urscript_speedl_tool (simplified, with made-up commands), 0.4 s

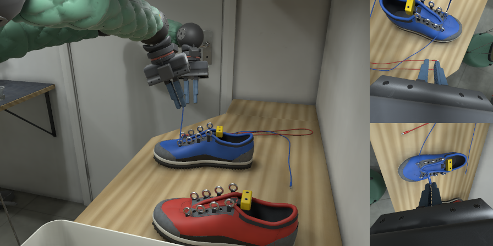R -16 280 813, 33 94 -5, 94 -33 -6, 4. L 17 328 981, 0 89 -45, -99 6 10, 14. Base. Camera 467, 0 38 92, 100 1 0

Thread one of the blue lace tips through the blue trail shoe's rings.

right: speedl(in_tool([0.192, 0.007, 0.106, 0.05, 0.33, 0.10]), a=5)
right: rq_move(254)
left: speedl(in_tool([-0.021, -0.017, -0.007, -0.11, 0.07, -0.05]), a=5)
left: rq_move(222)
set_base([0.000, 0.000, -0.002])
